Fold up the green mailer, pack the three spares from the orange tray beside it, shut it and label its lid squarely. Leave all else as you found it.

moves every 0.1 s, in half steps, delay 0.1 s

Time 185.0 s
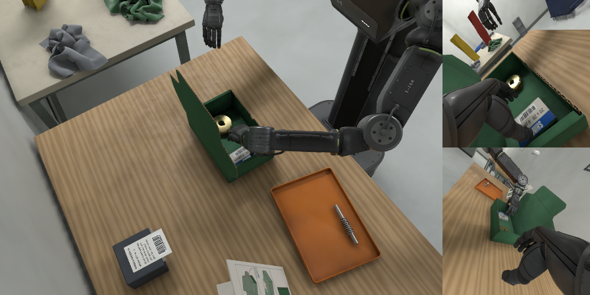C560 R484728488499599486493486401046t512510605i517569605m503568605r489569602l477571591e519670580 L504751400500600499552500415061t512498605i517424605m503424605r489423602l477422591e588701375

L547456460501476498500
L566478445501466498500
L579496432502458501500
L585504426502454501500
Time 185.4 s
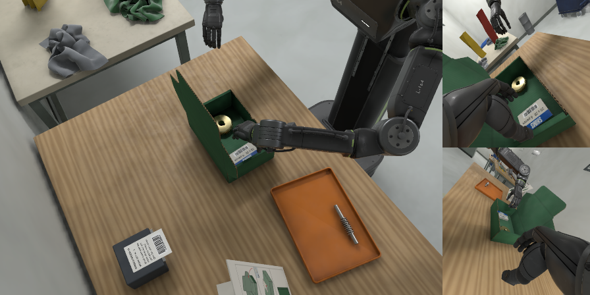C560 R484728488499599486493486401046t512510605i517569605m503568605r489569602l477571591e519670580 L510742395500600499561499421061t512498605i517424605m503424605r489423602l477422591e596698369

L589512424500452500500
L589512424501452498500
L592514424501452498500
L590514423500452500500
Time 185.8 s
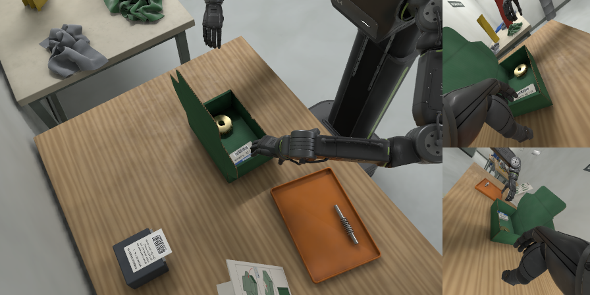C560 R484728488499599486493486401046t512510605i517569605m503568605r489569602l477571591e519670580 L523744382500600500580500440061t512498605i517424605m503424605r489423602l477422591e615696363

L590514423500452500500
L589514424500452500500
L589514424500452500500
L589514424500452500500
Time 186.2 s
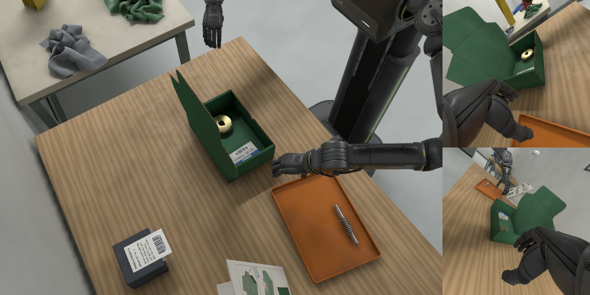C560 R484728488499599486493486401046t512510605i517569605m503568605r489569602l477571591e519670580 L538746370500600500593500464061t512498605i517424605m503424605r489423602l477422591e632691361

L589514424500452500500
L589514424500452500500
L590514423498452499500
L589512424498452499500
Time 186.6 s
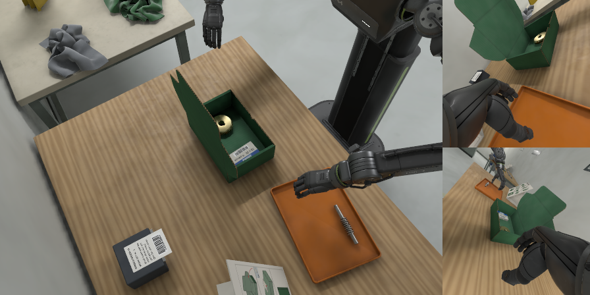C560 R485728488499599486493486401046t512510605i517569605m503568605r489569602l477571591e519670580 L552749357499600500600501491061t512498605i517424605m503424605r489423602l477422591e646683361

L589512424498452499500
L588512426500454500500
L580512433500458500500
L569510444500464500500
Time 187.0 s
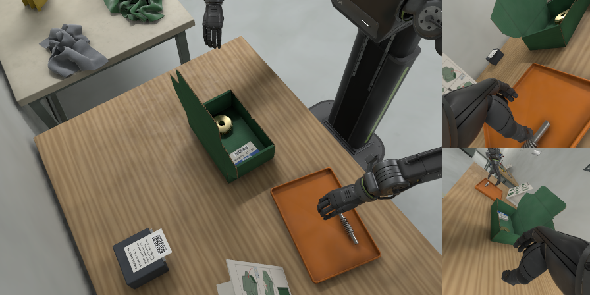C560 R485728488499599486493486401046t512510605i517569605m503568605r489569602l477571591e519670580 L567751345500600500598500518061t512498605i517424605m503424605r489423602l477422591e655673362

L545506464500476500500
L524502481
hold
hold
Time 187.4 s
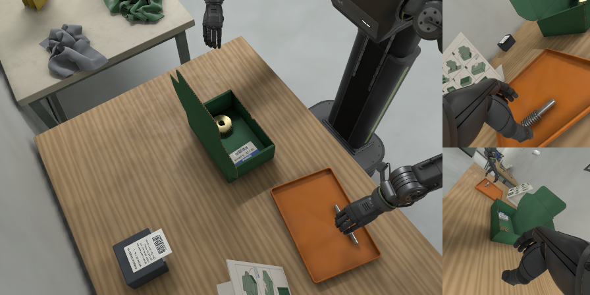C560 R485728488499599486493486401046t512510605i517569605m503568605r489569602l477571591e519670580 L575752338499600500594501533061t512498605i517424605m503424605r489423602l477422591e658668363

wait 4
L500498503
hold
hold
hold
L500524500t500498500i500503500m500503500r500503500l500503501
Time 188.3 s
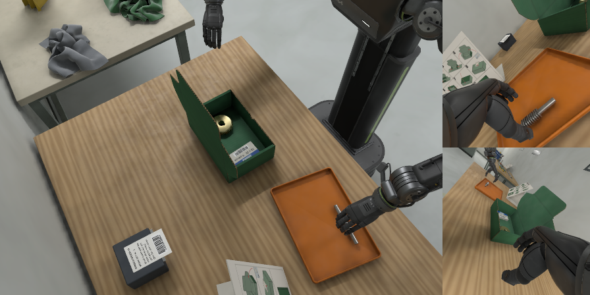C560 R485728488499599486493486401046t512510605i517569605m503568605r489569602l477571591e519670580 L575752338500600500594500534061t512498605i517424605m503424605r489423602l477422591e658668363

L498548499t500492500i500508500m500508500r500509500l500508501
L497562500t500498500i500501500m500501500r500506500l500505501
L500560500t500491500i500504500m500502500r500505500l500504500
L502556501t500497500i500504500m500504500r500503500l500503500
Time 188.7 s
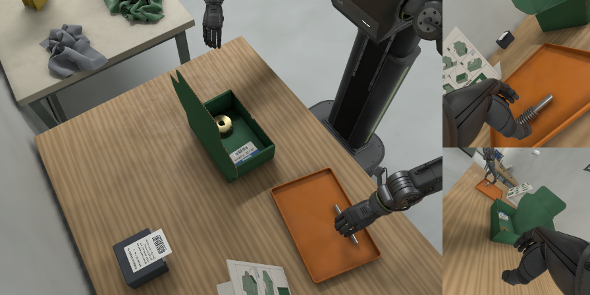C560 R485728488499599486493486401046t512510605i517569605m503568605r489569602l477571591e519670580 L575758337500600500594500534052t513493605i517429605m504429605r489430602l477429592e656672363

L502548501t500496500r500504500
L502534501t500498500i500504500m500505500l500502500
Lt500493500i500503500m500501500r500501500
Lt500499500i500501500m500502500
